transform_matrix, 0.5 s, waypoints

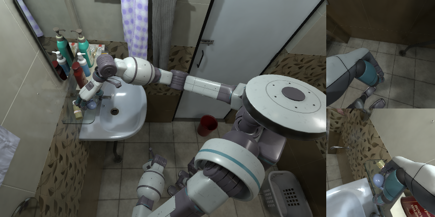R 728 256 1179, 17 -3 -98, 19 98 1, 76, tips 21 9 154, 30 106 155, 6 106 154. L 342 168 640, 10 -54 -83, -23 -83 51, 0, tips 20 -48 153, 26 -64 155, 9 -55 85. Base. Camera 161 502 2008, 26 -48 -84, -78 -61 11
right matrix: -0.967 0.187 0.173 0.728 0.186 0.982 -0.026 0.256 -0.174 0.007 -0.985 1.179; gripper: 0.076; thumb: 0.021 0.009 0.154; index: 0.030 0.106 0.155; middle: 0.006 0.106 0.154
left matrix: 0.968 -0.230 0.098 0.342 -0.142 -0.828 -0.543 0.168 0.206 0.512 -0.834 0.640; gripper: 0.000; thumb: 0.020 -0.048 0.153; index: 0.026 -0.064 0.155; middle: 0.009 -0.055 0.085
base: 0.000 0.000 0.000

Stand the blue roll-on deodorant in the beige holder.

right matrix: -0.967 0.187 0.173 0.728 0.185 0.982 -0.027 0.256 -0.175 0.006 -0.985 1.175; middle: 0.006 0.105 0.154
left matrix: 0.967 -0.235 0.097 0.341 -0.147 -0.828 -0.541 0.168 0.207 0.510 -0.835 0.640; thumb: 0.022 -0.050 0.152; index: 0.026 -0.063 0.155; middle: 0.009 -0.055 0.084
